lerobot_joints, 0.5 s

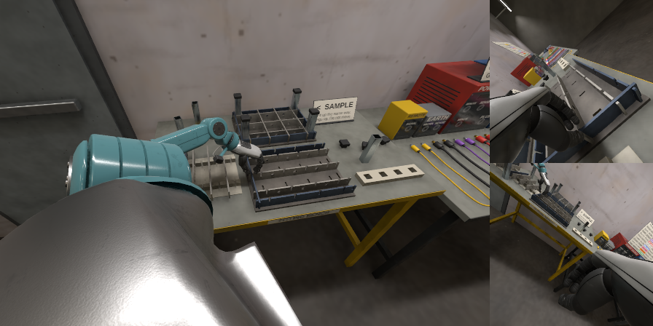R joints 106 71 -110 100 117 -51 -43, 462 -318 225, 0 1 -100, 50 87 1, 13, tips 15 33 124, 21 61 125, 5 60 125. L joints -26 52 29 95 84 -53 -41, 350 519 64, 7 -4 -100, -95 31 -8, 12, tips 15 -33 124, 21 -60 125, 5 -61 126. Torso joints 397. Base. Head 62 44. Camera 80 72 607, 34 63 -70, 88 -48 0
{"right_j1.pos": 106.2, "right_j2.pos": 71.5, "right_j3.pos": -110.5, "right_j4.pos": 99.8, "right_j5.pos": 117.3, "right_j6.pos": -50.7, "right_j7.pos": -43.2, "right_grip.pos": 14, "right_thumb_x.pos": 15.3, "right_thumb_y.pos": 32.5, "right_thumb_z.pos": 124.4, "right_index_x.pos": 20.9, "right_index_y.pos": 61.2, "right_index_z.pos": 125.3, "right_middle_x.pos": 4.7, "right_middle_y.pos": 60.3, "right_middle_z.pos": 125.0, "left_j1.pos": -26.0, "left_j2.pos": 51.9, "left_j3.pos": 28.9, "left_j4.pos": 94.9, "left_j5.pos": 83.7, "left_j6.pos": -53.0, "left_j7.pos": -40.9, "left_grip.pos": 13, "left_thumb_x.pos": 15.2, "left_thumb_y.pos": -33.3, "left_thumb_z.pos": 124.2, "left_index_x.pos": 21.2, "left_index_y.pos": -60.2, "left_index_z.pos": 125.4, "left_middle_x.pos": 4.6, "left_middle_y.pos": -60.7, "left_middle_z.pos": 125.7, "t1.pos": 396.8, "forward.pos": 0.0, "left.pos": 0.0, "turn_left.pos": 0.0, "pan.pos": 61.6, "tilt.pos": 44.1}

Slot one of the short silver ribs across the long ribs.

{"right_j1.pos": 106.2, "right_j2.pos": 71.4, "right_j3.pos": -110.5, "right_j4.pos": 99.8, "right_j5.pos": 117.3, "right_j6.pos": -50.7, "right_j7.pos": -43.3, "right_grip.pos": 13, "right_thumb_x.pos": 14.5, "right_thumb_y.pos": 32.8, "right_thumb_z.pos": 124.5, "right_index_x.pos": 20.2, "right_index_y.pos": 60.6, "right_index_z.pos": 125.3, "right_middle_x.pos": 4.7, "right_middle_y.pos": 60.4, "right_middle_z.pos": 124.9, "left_j1.pos": -28.9, "left_j2.pos": 50.4, "left_j3.pos": 31.7, "left_j4.pos": 96.3, "left_j5.pos": 84.1, "left_j6.pos": -53.6, "left_j7.pos": -42.1, "left_grip.pos": 13, "left_thumb_x.pos": 15.2, "left_thumb_y.pos": -33.0, "left_thumb_z.pos": 124.2, "left_index_x.pos": 21.1, "left_index_y.pos": -61.1, "left_index_z.pos": 125.5, "left_middle_x.pos": 4.7, "left_middle_y.pos": -60.8, "left_middle_z.pos": 125.7, "t1.pos": 396.8, "forward.pos": 0.0, "left.pos": 0.1, "turn_left.pos": 0.0, "pan.pos": 61.5, "tilt.pos": 44.1}
